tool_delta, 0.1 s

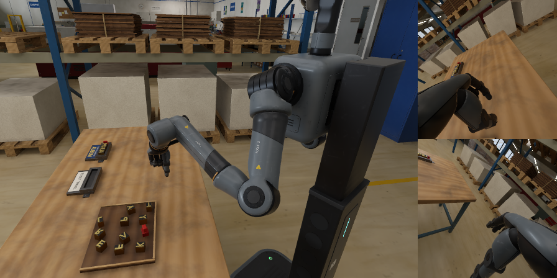R 294 380 1253, 0 100 0, -65 0 76, 96, tips 17 -13 122, 29 106 123, 6 107 125, -18 107 121. L -159 510 783, 10 99 -3, 48 -7 -87, 19, tips 17 -22 123, 26 -70 125, 6 -44 75, -13 -40 67. Base. Camera 1445, 1 43 90, 100 -2 0

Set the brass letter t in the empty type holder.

R500500500t500500500 L462541503504497500499t500500500i501500500m500500500r500500500 B500500500
